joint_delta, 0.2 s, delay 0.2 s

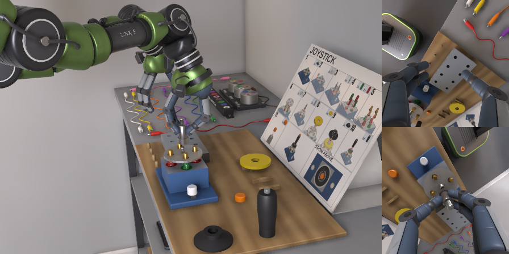R joints -36 44 46 -25 -78 -114, 610 139 157, -20 10 -98, -86 45 22, 10, tips 0 -13 144, 12 13 146, -12 14 146. L joints 15 16 88 -10 -69 -164, 594 371 142, -6 -3 -100, 86 50 -7, 63, tips 0 41 145, 12 -39 147, -12 -40 147. Torso joints 776. Base. Camera 395 -940 601, 19 91 -37, 97 -23 -6

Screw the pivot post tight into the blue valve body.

R498482525488492498490t500508497i500493497m500491497 L500500500500500500501i500501500m500500500 B500500500
